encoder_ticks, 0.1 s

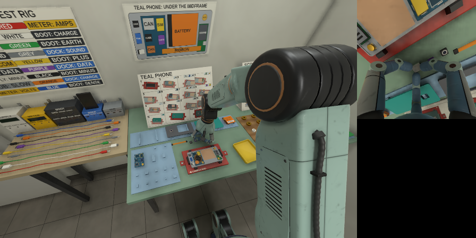R joints 6 19 108 4 42 -39, 440 -38 807, -1 3 -100, 87 49 1, 18, tips 0 -18 132, 14 8 133, -14 8 133. Torso joints 145. Base. Head -14 46. Camera 62 190 1396, 68 -17 -72, -25 -97 0
2114,2269,3275,2099,2527,1610,18,0,-18,132,14,8,133,-14,8,133,145,0,0,2048,1886,2568

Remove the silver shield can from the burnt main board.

2113,2275,3279,2098,2514,1611,3,0,-12,129,5,3,128,-5,3,126,145,0,0,2048,1886,2568
